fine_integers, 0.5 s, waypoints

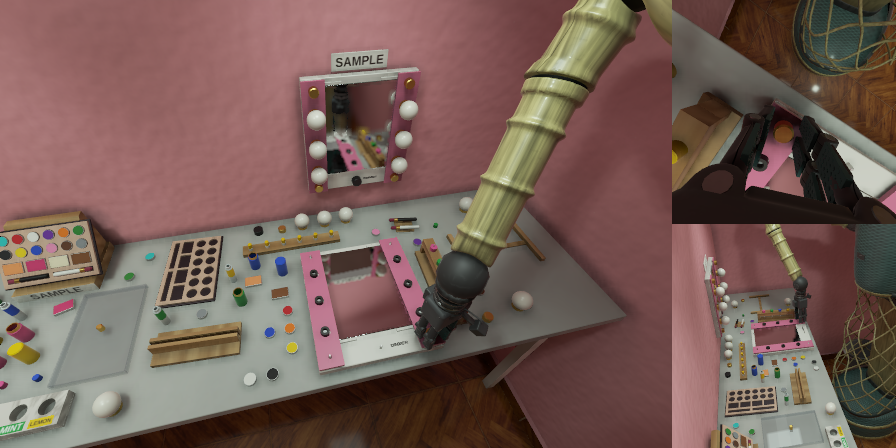R 438 -217 853, 0 1 -100, -2 100 1, 36. Camera 255 126 1541, 62 -32 -72, -46 -89 0
43792,-21730,85310,-266,31402,139,3582

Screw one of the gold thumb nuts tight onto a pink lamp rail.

43837,-21781,85344,-14803,27747,116,3582
